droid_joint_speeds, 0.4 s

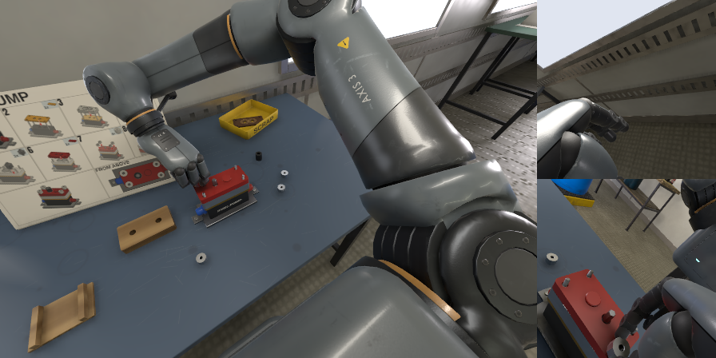R joints 115 38 -116 76 -38 103 22, 467 -56 937, 1 -1 -100, -93 -38 0, 6, tips 16 31 123, 25 62 124, 6 45 63, -14 43 56. L joints -35 59 65 134 61 -101 45, 313 567 1011, 0 1 -100, -70 -71 -1, 96, tips 17 13 122, 29 -106 123, 6 -107 125, -18 -107 121. Torso joints 531. Base. Camera 117 -40 1284, 57 -35 -74, -52 -85 0

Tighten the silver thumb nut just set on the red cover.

[-0.11, 0.55, -0.07, 0.37, 0.60, -0.86, 1.59, 1.00, -0.001, 0.000, -0.001, 0.000, 0.000, -0.002, 0.000, 0.000, 0.000, 0.000, 0.000, -0.003, 0.00, 0.00, 0.00, 0.00, 0.00, 0.00, 0.00, 0.00, 0.000, 0.000, 0.000, 0.000, 0.000, 0.000, 0.000, 0.000, 0.000, 0.000, 0.000, 0.000, 0.000, 0.000, 0.000, 0.000]
